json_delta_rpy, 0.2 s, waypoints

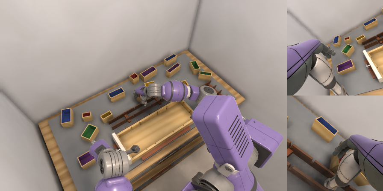R 679 -54 100, 0 0 -100, 100 -6 0, 67, tips 15 5 124, 24 86 126, 6 89 125, -10 40 66. L 444 338 358, 0 0 -100, -100 0 0, 96, tips 15 12 123, 23 -106 124, 6 -106 125, -10 -41 66. Base. Camera 168 401 1104, 42 -40 -81, -68 -73 0

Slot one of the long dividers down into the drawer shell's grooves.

{"right": {"position": {"x": -0.1, "y": -0.1, "z": -10.4}, "rotation": {"roll": 0.0, "pitch": -0.3, "yaw": -0.2}, "grip": 0.33, "thumb": {"thumb_x": 0.1, "thumb_y": 17.6, "thumb_z": 0.1}, "index": {"index_x": 0.0, "index_y": -19.8, "index_z": 0.0}, "middle": {"middle_x": 0.0, "middle_y": -20.0, "middle_z": 0.1}, "ring": {"ring_x": -0.1, "ring_y": -0.9, "ring_z": 0.2}}, "left": {"position": {"x": -0.3, "y": 0.1, "z": 0.2}, "thumb": {"thumb_x": 0.0, "thumb_y": -0.3, "thumb_z": 0.1}, "index": {"index_x": -0.2, "index_y": -0.1, "index_z": -0.1}, "middle": {"middle_x": 0.1, "middle_y": 0.0, "middle_z": 0.0}, "ring": {"ring_x": 0.3, "ring_y": 0.5, "ring_z": 0.5}}, "base": {"forward": -0.2, "left": -0.3, "turn_left": 0.0}}
